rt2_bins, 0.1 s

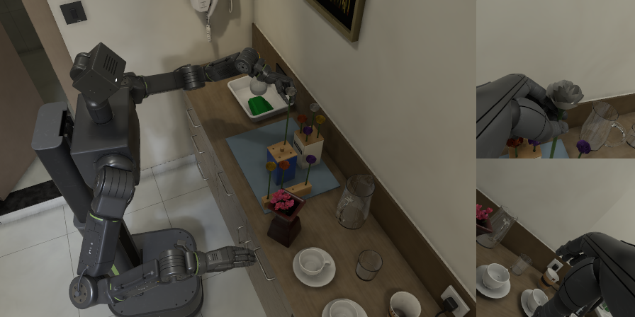R 389 -428 295, 53 5 -85, 84 8 53, 81, tips 13 -10 103, 18 89 104, 3 90 105, -11 90 102, -24 88 86. L 659 79 413, 17 -74 -65, -98 -20 -3, 2, tips 12 -33 105, 19 -46 105, 5 -48 105, -8 -34 53, -18 -33 49. Base. Camera 347 -972 1394, 7 64 -76, 99 -16 -4

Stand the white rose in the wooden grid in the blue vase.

0 128 128 128 128 128 128 0 128 128 128 128 128 128 128 128 128 128 128 128 128 128 128 128 129 128 128 128 128 255 128 128 128 128 128 128 128 128 128 128 128 128 128 128 128 128 128 128
